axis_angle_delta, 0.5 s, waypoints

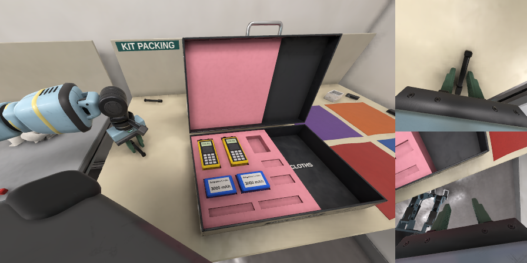R 381 -306 161, 0 0 -100, 42 -91 0, 50. L 410 394 12, 1 0 -100, -95 30 -1, 27. Base. Head 25 44. Camera 210 34 426, 65 30 -70, 42 -91 0

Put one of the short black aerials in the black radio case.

left position: 0.0 0.0 0.3; rotation: 0.42 -0.75 0.51 0.1
base: 0.0 0.0 0.0
